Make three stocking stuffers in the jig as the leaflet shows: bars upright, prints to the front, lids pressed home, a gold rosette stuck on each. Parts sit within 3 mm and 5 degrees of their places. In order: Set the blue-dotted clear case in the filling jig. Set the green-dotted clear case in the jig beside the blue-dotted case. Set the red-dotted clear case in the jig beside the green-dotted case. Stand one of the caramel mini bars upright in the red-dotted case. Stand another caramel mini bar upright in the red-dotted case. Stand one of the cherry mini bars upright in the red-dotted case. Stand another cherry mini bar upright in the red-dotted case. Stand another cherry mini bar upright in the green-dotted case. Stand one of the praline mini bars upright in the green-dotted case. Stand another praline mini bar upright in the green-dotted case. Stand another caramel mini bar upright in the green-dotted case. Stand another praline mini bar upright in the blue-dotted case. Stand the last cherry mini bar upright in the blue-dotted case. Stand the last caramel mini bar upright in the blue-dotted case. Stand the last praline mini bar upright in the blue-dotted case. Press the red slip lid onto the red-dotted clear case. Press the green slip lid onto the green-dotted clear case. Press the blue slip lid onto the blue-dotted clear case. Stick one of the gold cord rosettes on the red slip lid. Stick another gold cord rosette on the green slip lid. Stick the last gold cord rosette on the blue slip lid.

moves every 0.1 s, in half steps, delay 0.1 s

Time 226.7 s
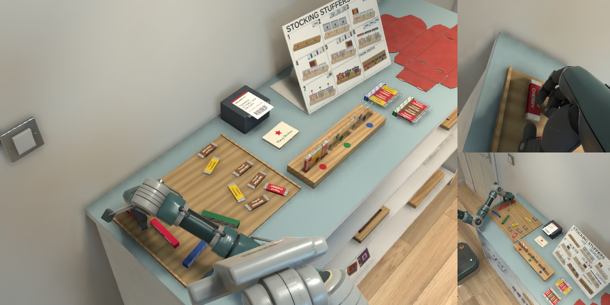C547 R433778451497600498455500590016t517525607i517569608m506544574r490540566l479539560e519758401

R504496502500572504500
R504498502500572504500e456486492
R504498502500572504500e458478502
R505498504500572504500
R504500502502572505500
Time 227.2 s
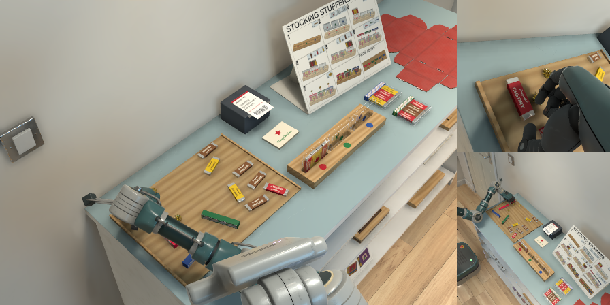C547 R434778453491600501517501599016t517525607i517569608m506544574r490540566l479539560e509757397

R502500501502572505500
R503500499503568503500
R502498501503562503500
R503500499504548502500
R501498498504536502500
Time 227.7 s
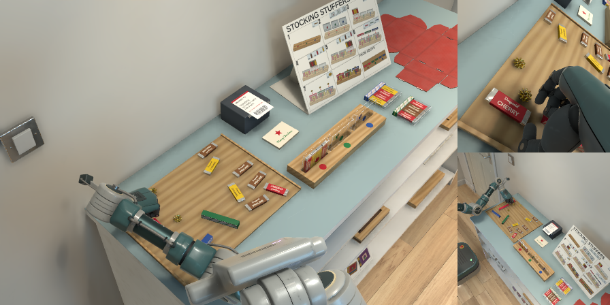C547 R434778454490599508568501573016t517525607i517569608m506544574r490540566l479539560e495751393

R501498498502520501500
hold
hold
R502500496
hold
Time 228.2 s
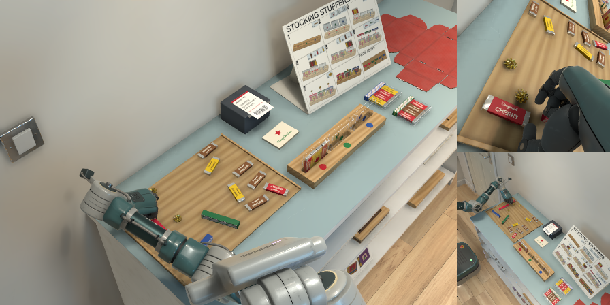C547 R435778454491599510577501564016t517525607i517569608m506544574r490540566l479539560e491748392

R501504498500496500500
R500514500500488500500
R499526502500484500500
R500532500e514510504
R501528498500496500500
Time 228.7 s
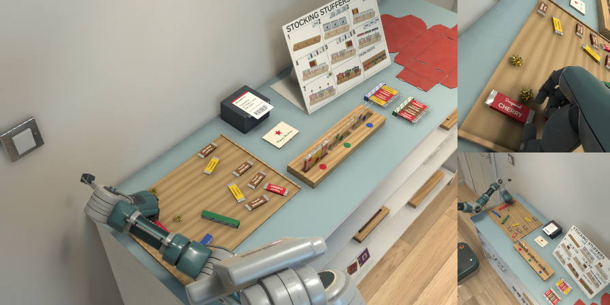C547 R434782455490599509571501570016t517525607i517569608m506544574r490540566l479539560e493750392

R502522496
R499512497
hold
hold
Rt500503500i500497500
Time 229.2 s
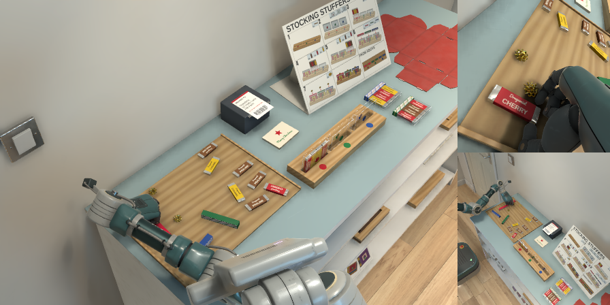C547 R434785455489599509571501570016t517525607i517569608m506544574r490540566l479539560e494751392

Rt501505500i501495500
hold
Ri501495500
Rt500498500i500499500
Rt500500499i500497499m500500499l500500499
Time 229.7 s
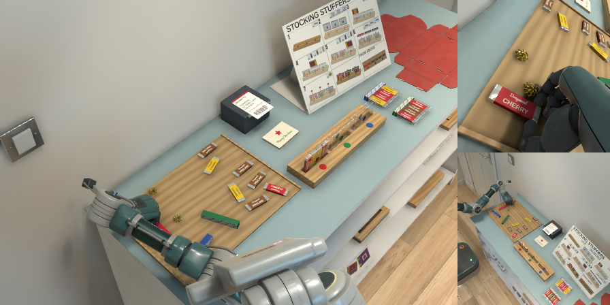C547 R434786455490599509571501570010t517529607i518564608m506544574r490540566l479539560e493751392

Rt500504497i500495497m500500497r500500497l500500497
Rt500507497i501494497l501500497
R502498496500498500500m500500497
R502478496500496500500t501507498i502492497m500500497r500500497l501501497
R502452496502490501500m500500497
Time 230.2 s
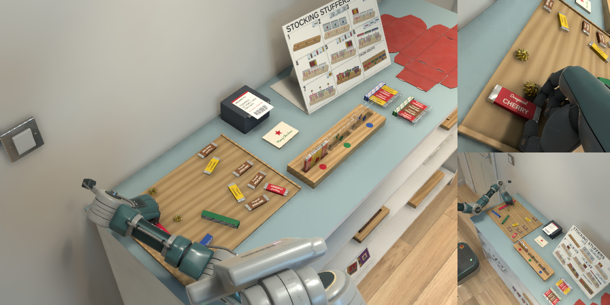C547 R434785455490599509570501571009t517529606i518564607m507544571r490540563l479539557e494751392

R505424498502476501500i501492497m500500497r500500497
R514414497500462500500t500507497m500500497r500500497l500500498
R524420499499446497500
R530436500499436497500m500500497r499501497l500500498
R535454500497428497500e578514536
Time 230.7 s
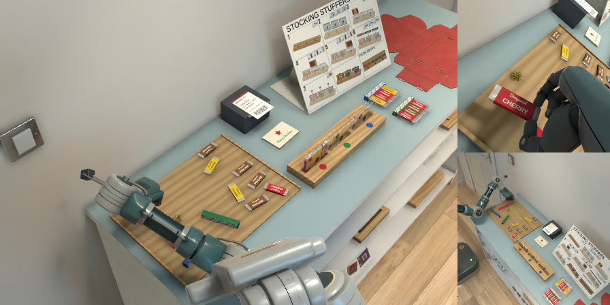C547 R438768455488599506546500589009t518529606i518563608m507544566r491540559l479540553e500752396

R535466500499428497500e581510534
R537474500500428496500t500506497m500501498r500501499l500501499
R538478499500428496500t500507497
R538480499500426496500m500501499r500501499
R538484499501426498500r500501499l500501500
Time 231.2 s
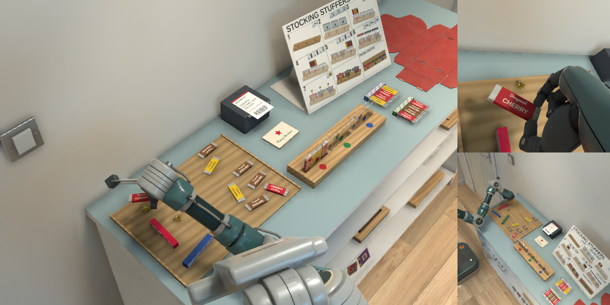C547 R446761455490600499491500600009t518529606i518563608m507545563r490542557l479541551e520755404

R537488500501428498500
R537490500502428496500
R537490500502428496500
R538492499503426499500
R539492499503428499500
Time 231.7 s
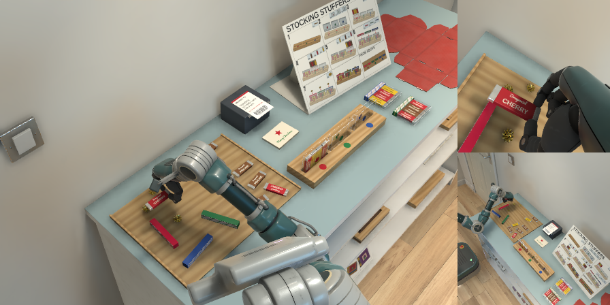C547 R456757456496600495429500570010t518530607i518563608m507545563r490543556l478542551e537753409

R539494499503428497500
R541492500505428498500
R542492498505428498500
R545490497507428499500
R546490498509428499500
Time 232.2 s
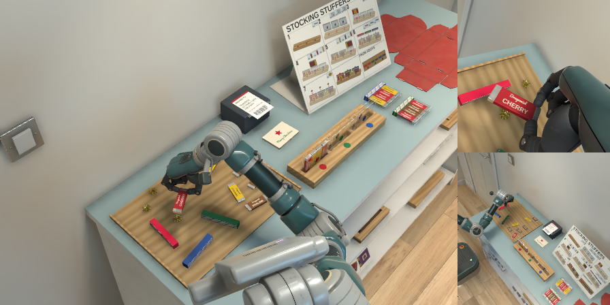C547 R467756456500600499401500515010t518530607i518563608m507545563r490543556l478542551e549747414

R549490497513428501500
R554490497514428504500
R560488497517430505500
R568486498520434509500
R581484498528442516500
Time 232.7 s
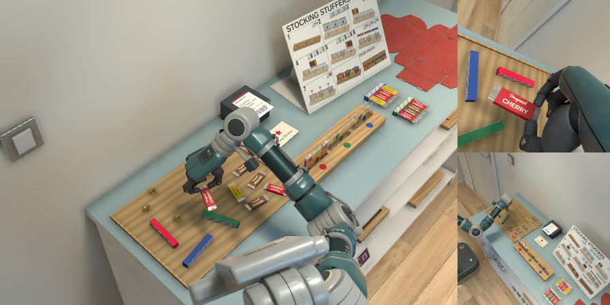C547 R480754457494599510411499454010t518530607i518563608m507545563r490543556l478542551e555741417

R593482496535454526500e584502471
R596480495542468535500e597520446
R588480496547480542500e588538426
R573480496550488547500e563558414
R558482496551494550500e530576409
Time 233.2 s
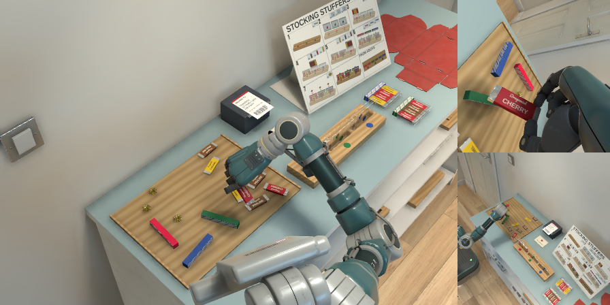C547 R501748458461584537430499429010t518530607i518563608m507545563r490543556l478542551e576743407

R545486497551498550500
R535490500551500550500i502491495
R529494499547500548500
R523500497542500544500
R514510497535500536500
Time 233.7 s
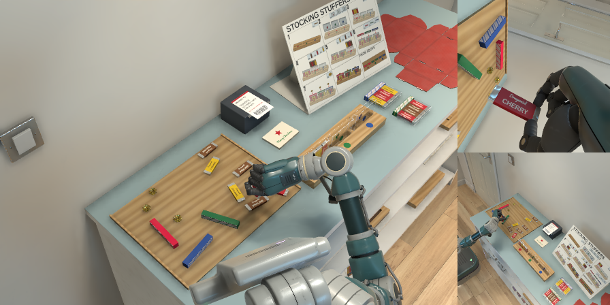C547 R510744459433539563431499427010t518529607i518563608m507545563r490543556l478542551e577763384

R507516499526500526500t500505498i501492497
R501514498514500513500t500503499i501495498
Rt499502499m500500501
Rr500500501
Rm500500502l501499501
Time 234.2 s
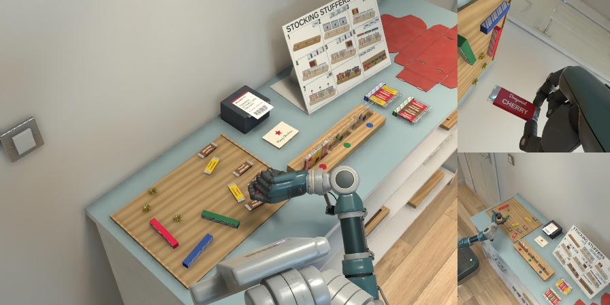C547 R512745459429518568431500428010t517529607i518563608m507545563r490543556l478542551e570770375

Rt500502499
B500498500
B500494500
B500488500
B500482500
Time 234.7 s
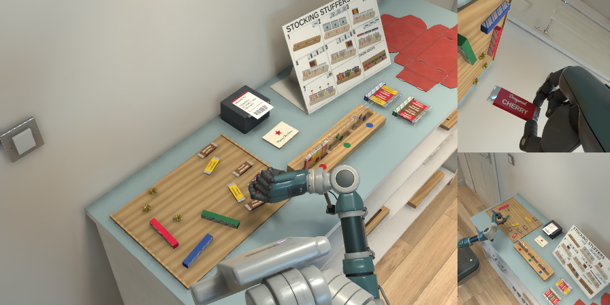C547 R512745459429518568431500428010t517529607i518563608m507545565r490542557l479541552e571770375

R503498499 B499475500
B499469500
B499463500
B500459500
B499455500
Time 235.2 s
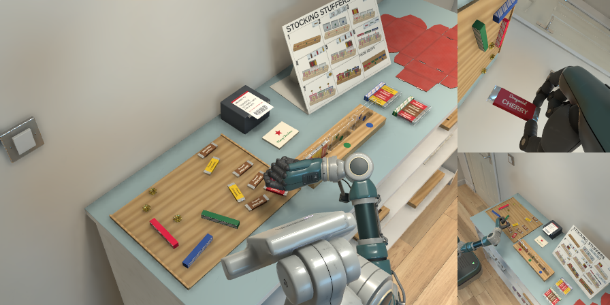C547 R523745470429518568431500428010t517529607i518563608m507545565r490542557l479541552e580770384

B499452500
B499449501
B499447501
B499446500
B499445500
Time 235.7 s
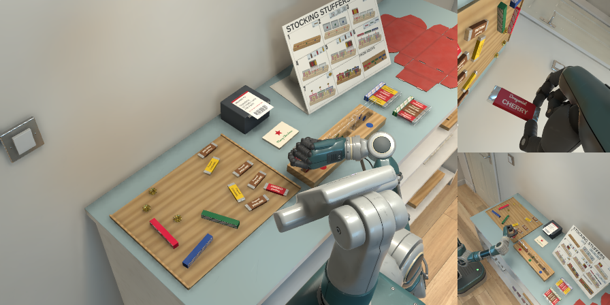C547 R540745488429518568431500427010t517529607i518563608m507545565r490542557l479541552e597770402

B499446500
B499447500
B499449500
B499452500
B499455500
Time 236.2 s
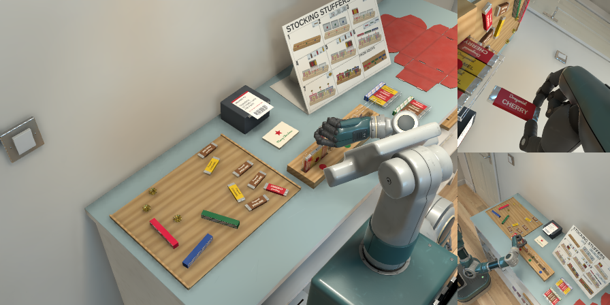C547 R559745507429518568431500427010t517529607i518563608m507545565r490542557l479541552e616770421

B500460500
B500464500
B500470500
B499475500
B499482500
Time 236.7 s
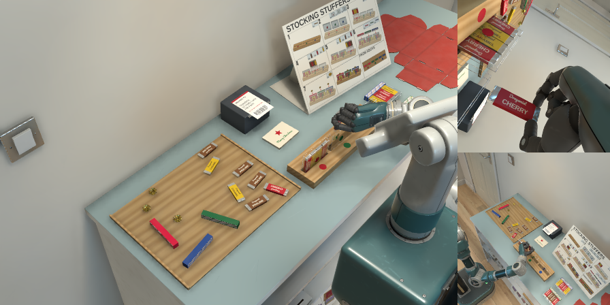C547 R572745520429518568431500427010t517529607i518563608m507545565r490542557l479541552e629770435

B500488500
hold
hold
hold
hold
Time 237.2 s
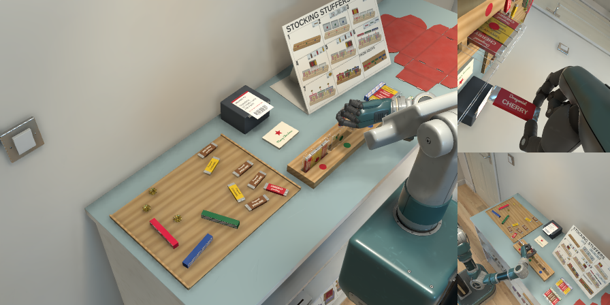C547 R574745523429518568431500427010t517529607i518563608m507545565r490542557l479541552e633770439

hold
R502506501501500507500
R500514500502500512500
R501522498501500509500
R499522497
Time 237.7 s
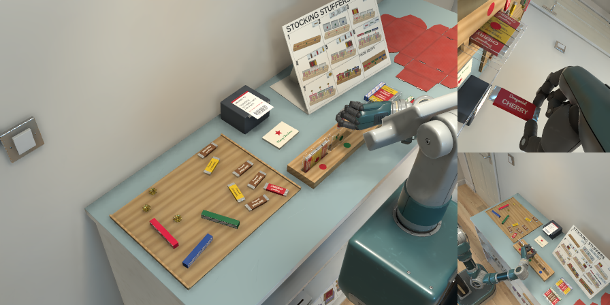C547 R574747523428515568431497427010t517529607i518563608m507545565r490542557l479541552e631771438

R501530498
R499536497
R500546496
R500550496
R499542497
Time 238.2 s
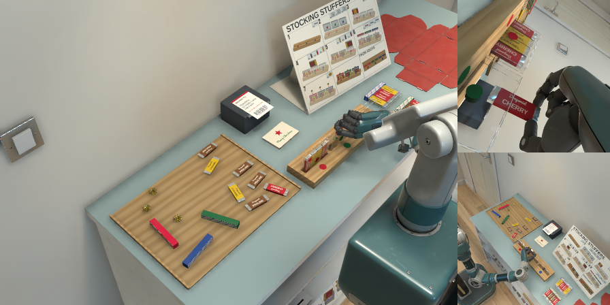C547 R575756523428514568431496427010t517529607i518563608m507545565r490542557l479541552e630773435

R499528497
R499514497
hold
hold
hold
Rt501501500i500498499
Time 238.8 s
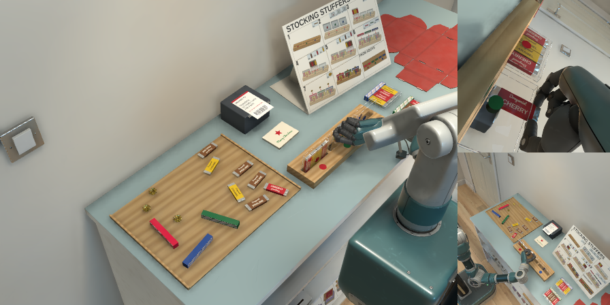C547 R574762523428514568431496427010t517529607i518563608m507545565r490542557l479541552e629774433

Rt499500500i500499500
Rt500499500i500501500
Rt499498500i500502500
Rt500497500i500502500
Rt500497500i500503499
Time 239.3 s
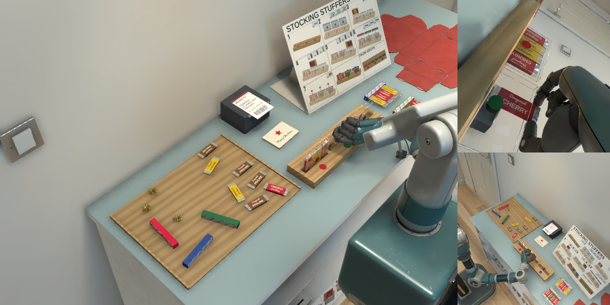C547 R574762523428514568431497427012t517528607i518565608m507545565r490542557l479541552e629774433

Rt500497500i500504500m500499502r500499502l500499502
Ri499503500m500499505r500499504l500498503
Rm500499507l500499505
Rt500500499m500500506
R499488497498502499500m500500504r500500502l500500503
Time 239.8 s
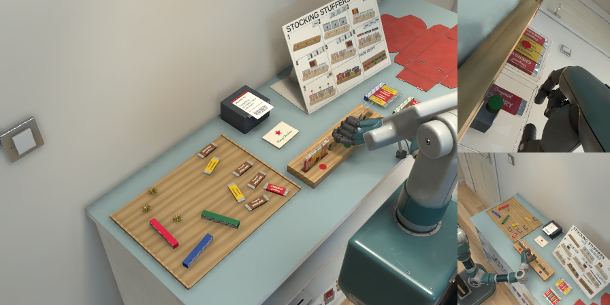C547 R574762523428514568431497427017t517524607i517569608m507544571r490541561l478539556e629774433

R494468498492506494500
R477456499481512488500r500500502l500500502
R446458499469518480500m500500501r500500502
R418468500460524476500l501500501
R399480503453528473500r500500502
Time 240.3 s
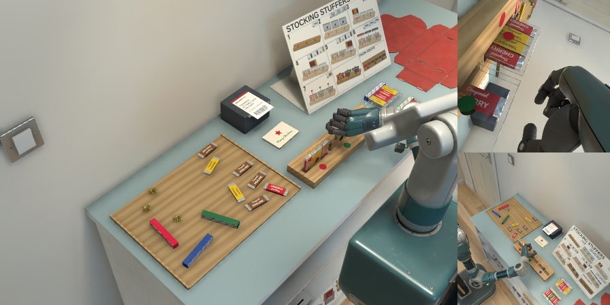C547 R568755524437532570424493435017t517524606i517569608m506544574r490541564l478539559e630773436

R390490503450530474500e468480571
R386498503449530476500r500499501e445480579
R384502501448530478500r500499501e424478581
R386504501446530479500e408474578
R388504502444532483500
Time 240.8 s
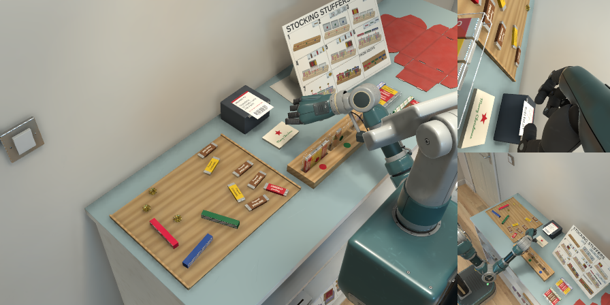C547 R541756525465572559409488461017t517524606i517569608m506544574r490540566l479539559e621768453

R388504502445532485500
R389506500446532488500
R391508501446534490500
R393510500444536494500
R397510502445538496500
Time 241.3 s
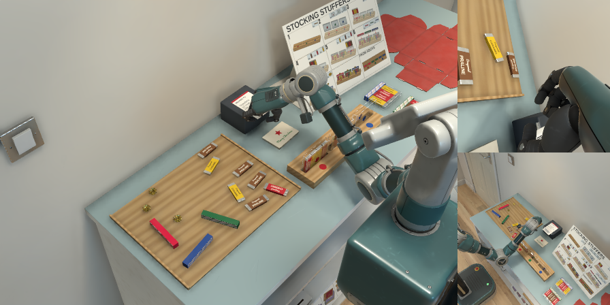C547 R514759525487596524401488494017t517524606i517569608m506544574r490540566l479539559e593759467

R400512501446540499500
R404514500449542502500
R412518497452546506500
R425522496458554506500e456478496
R441536496466554507500e484494497
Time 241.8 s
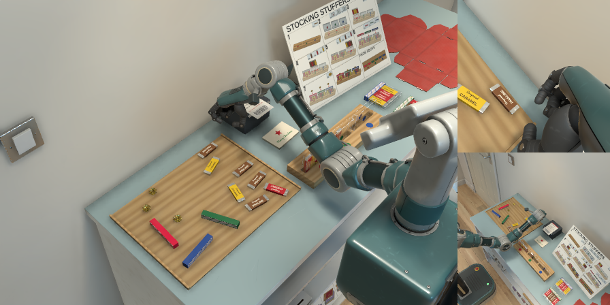C547 R491763524488598483406495535017t517524606i517569608m506544574r490540566l479539559e570749469

R455556498475550507500e499510491
R471570496483538504500e508516491
R484568496493524501500e512516492
R497550497
R502524496
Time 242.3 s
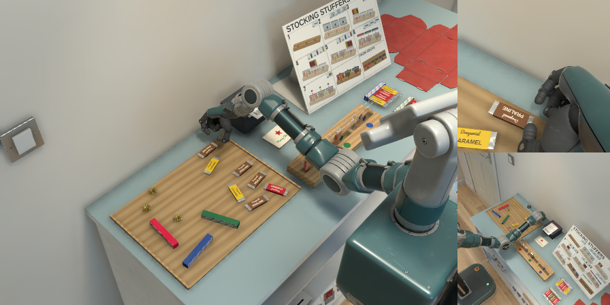C547 R482777524478594473423501564017t517524606i517569608m506544574r490540566l479539559e569750467

hold
hold
R499508497499500502500
R499520497
R499530497
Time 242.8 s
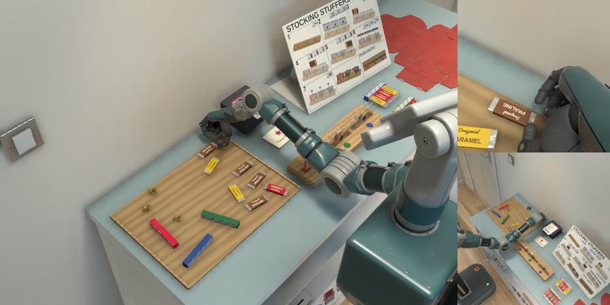C547 R482780524477594473423500564017t517524606i517569608m506544574r490540566l479539559e570751466

R499530497500502500500
R500524496
R500516496
hold
hold
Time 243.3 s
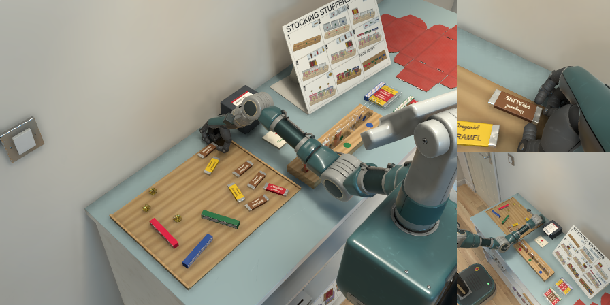C547 R481785524477594473424500565017t517524606i517569608m506544574r490540566l479539559e570753465

Rt500502500i500497500
Rt500505500i500495500
hold
Ri500495500
Ri501495500
Rt499499500i500499499
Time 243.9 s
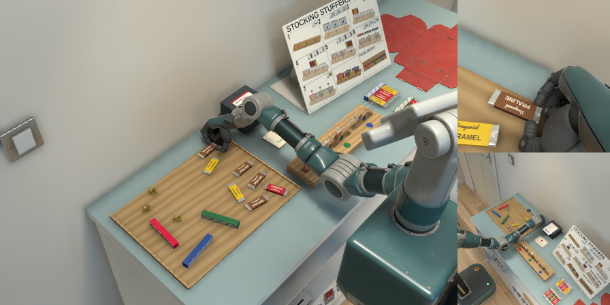C547 R481785524477594473424500565010t517528606i518564608m507544574r490540566l479539559e570753465

Rt500502499i501497498m500500498r500500498l500500499
Rt500505498i501495497m500500497r500500497l500500497
R502498496t500506498i501494497m500500497
R501478498501498498500t500507498i501492497m500500497r500500497l501500497
R503452499503496497500t500505498m500500497r500500497
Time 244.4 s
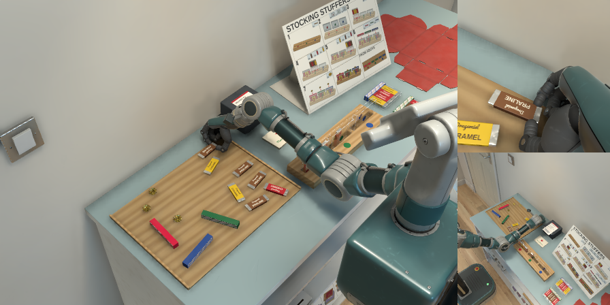C547 R482786523477594473424500565009t518529606i518564607m507544571r490540563l479539557e570753465

R507414499506492496500t500503499i501495499m500500497l501501498
R519396497511488494500t500502499m500500497r500500497l500500498
R545392497519478486500t500503499i501495498m500500497l500500498
R572406498528468481500t500504498i501494497m500500497r499501497l500500498
R594432499535460480500i501493497m500500497l500501498
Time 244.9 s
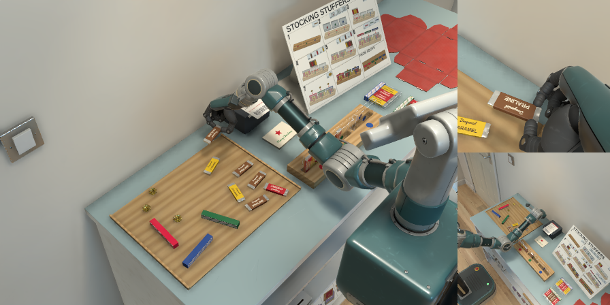C547 R488764524487597481417500555009t518529606i518563608m507544566r491540559l479540553e572748470

R604458496538456482500t500505497i501492496
R610474497540454482500t500506497m500501498r500501499l500501499
R610476497544454484500i502491496l500501499
R609478499544454488500r500501499
R607480498544454493500r500501499
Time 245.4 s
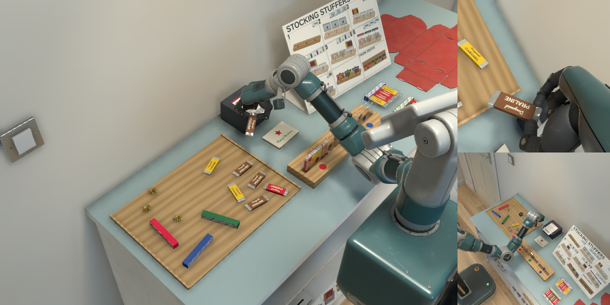C547 R515755526502599515402499521009t518530606i518563608m507545563r490542557l478541551e592749476

R607482498545454495500r500501499
R608482496546454500500
R608482496546454504500e630504466
R607484498546454509500e625506451
R607484498545454511500e615508438
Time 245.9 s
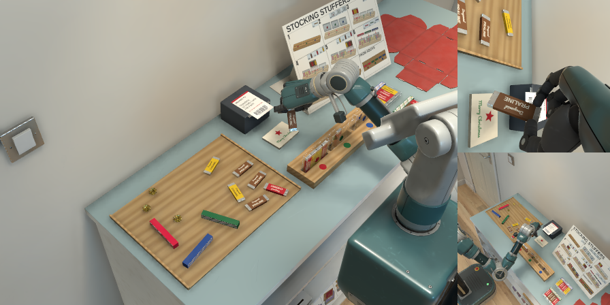C547 R541749527489585552402499481009t518530606i518563608m507545563r490542556l478541551e623751473

R609484499544454514500e598512429
R611486500542454518500e575522421
R611488500539456521500e550530424
R604494501536458522500
R593498501531462524500
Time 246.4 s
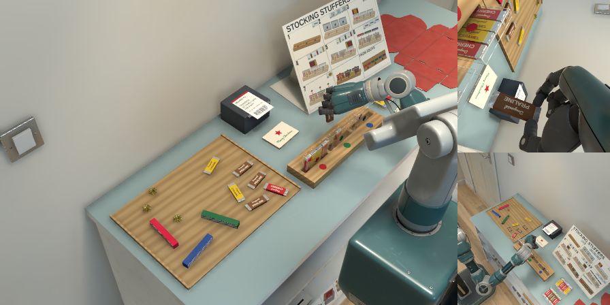C547 R568745528454557567417499444009t518530606i518563608m507545563r490542556l478541551e645755455

R567510500526470522500
R541518500519478517500
R516516498509488508500
Rt501504498i500494497
Rt501502499i500496498
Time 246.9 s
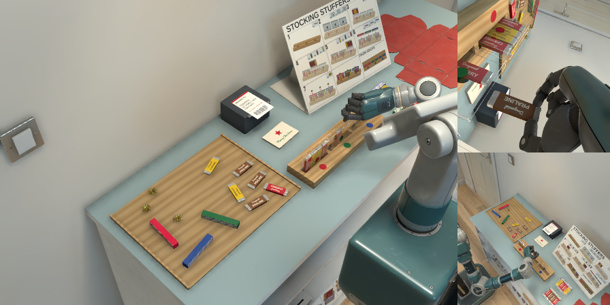C547 R579746528433538564430499428009t518530606i518563608m507545563r490542556l478541551e646760447

R501500498m500500501r500500501l500500501
hold
Rm500500502
hold
R500504500504498500500
R501510503510498498500
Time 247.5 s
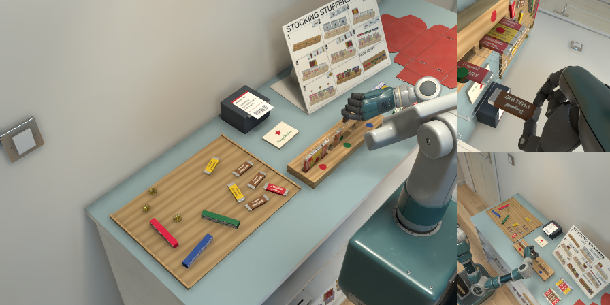C547 R579747528434538564430499428010t519529607i518563608m507545565r490542557l478541552e646760447

R502516501
R501520498
R499530497
R497538497
R498548495
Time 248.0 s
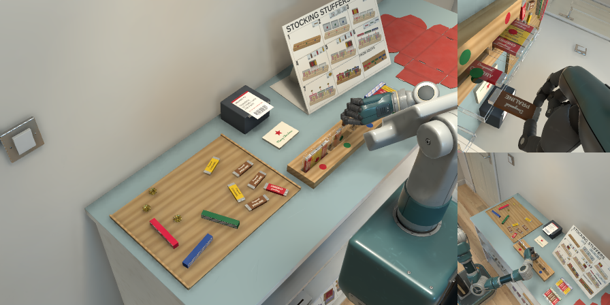C547 R579752529433536565431503428010t519529607i518563608m507545565r490542557l478541552e645762445

R497550492
R495542491
R494526493
R498512495
hold
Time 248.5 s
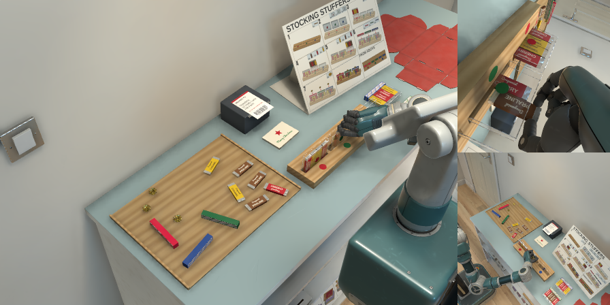C547 R578762528433536565431503428010t519529607i518563608m507545565r490542557l478541552e643765441

hold
R499498497
hold
hold
Rt499502499r500500501l501500501
R499498497
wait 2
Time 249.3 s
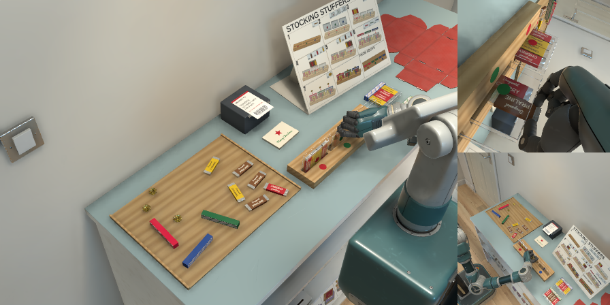C547 R578763528433536565431503428010t518529607i518564608m507545565r490542558l479541552e643765441

Rt499501499i500498499
Rt501500500i500499500
Rt500499500i500501500
Rt500498500i500502500
Rt500497500i500502499
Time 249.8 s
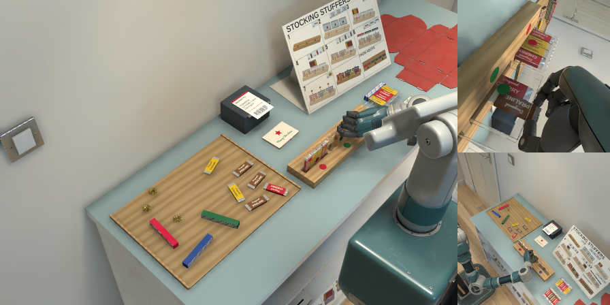C547 R578762528433536565431503428011t518529607i518565609m507545565r490542558l479541553e643765441

Rt500496501i500503500
Rt499497500i499504500m500500502r500499501l500499501
Rm500499505r500498503l500498503
Rm500499507r500498504l500499502
Rr500498504l500500502
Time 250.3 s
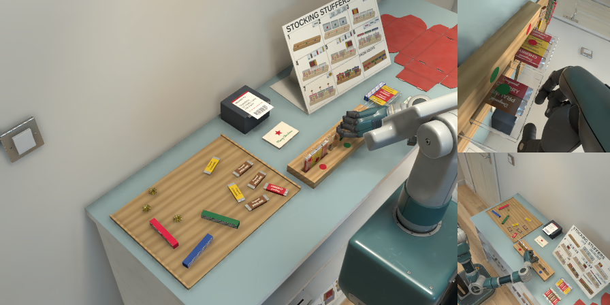C547 R578762528433536565431503428017t517524607i517570608m507544569r490541560l478540555e643765441

R499486497499502497500m500500504r500499503l500500502
R497464497497506497500i500499499
R493452495489516489500r500500502l500500502
R488456493479528478500
R481472490469538471500l500500502
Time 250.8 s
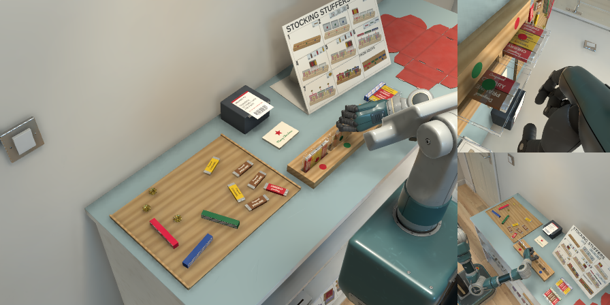C547 R578756528440543568426503433017t517524607i517569607m507544574r490539564l478540557e644764442

R475490487461544470500r500501501l501499502
R468504482455548474500
R461508479453550478500
R452508475451550481500
R443510471450550485500e468478560
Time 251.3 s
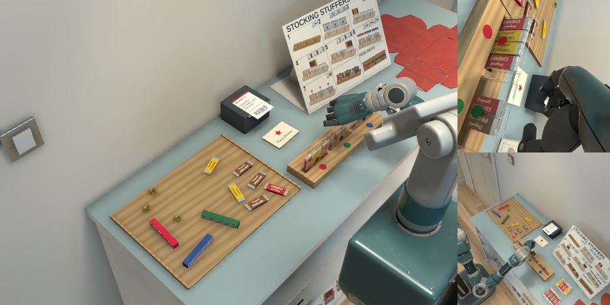C547 R572757524481577561406504465017t517524607i517569607m507544574r490540566l479539560e649755451

R434512467447548491500e452488558
R425512462448548495500e437500551
R418512458450548500500e426510540
R411512453452548506500e419520526
R406514449453546508500e414528513
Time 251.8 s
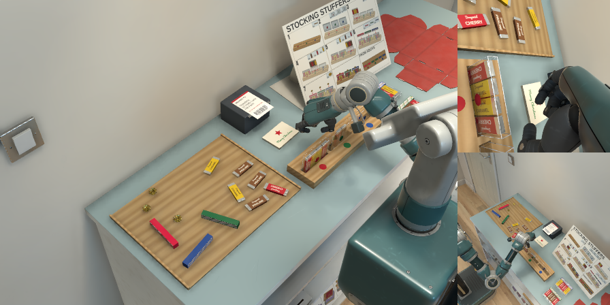C547 R554761514504597524400504504017t517524607i517569607m507544574r490540566l479539560e636753465

R403512448454546511500e410534501
R398514448456544516500e410540488
R396518447459544519500
R405532448464542519500
R417548454468538519500
